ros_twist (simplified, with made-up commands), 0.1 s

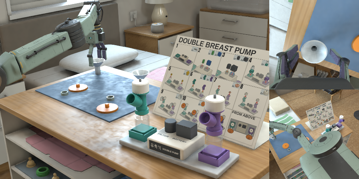R 864 233 70, 0 0 -100, -92 -39 0, 96. Base. Camera -293 -1266 634, 63 69 -35, 72 -69 -5

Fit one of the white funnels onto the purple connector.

twist: {linear: {x: -0.002, y: 0.008, z: 0.006}, angular: {x: 0.00, y: 0.00, z: 0.00}}
gripper: {position: 0.064}
cmd_vel: {linear: {x: 0.000, y: 0.000}, angular: {z: 0.00}}
